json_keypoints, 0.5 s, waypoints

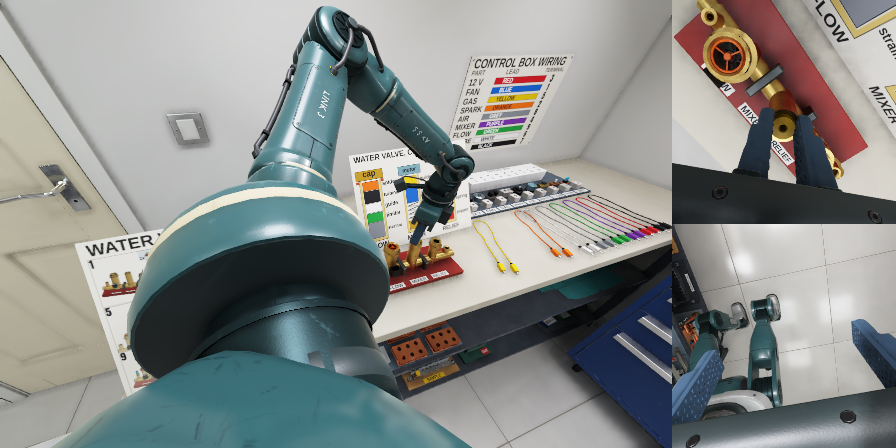R 308 -280 368, 0 0 -100, 0 -100 0, 110. L 403 447 128, -9 10 -99, 78 63 -1, 18. Base. Head 71 38. Camera 57 81 532, 26 74 -62, 95 -33 0
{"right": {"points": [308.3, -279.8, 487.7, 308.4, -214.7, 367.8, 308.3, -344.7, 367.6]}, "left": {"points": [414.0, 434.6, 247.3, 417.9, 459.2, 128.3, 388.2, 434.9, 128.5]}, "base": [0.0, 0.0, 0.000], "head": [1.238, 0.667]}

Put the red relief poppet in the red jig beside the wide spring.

{"right": {"points": [308.5, -279.8, 487.9, 308.5, -214.6, 368.0, 308.5, -344.6, 367.9]}, "left": {"points": [413.8, 434.4, 253.3, 423.8, 463.7, 134.3, 382.1, 430.3, 134.6]}}
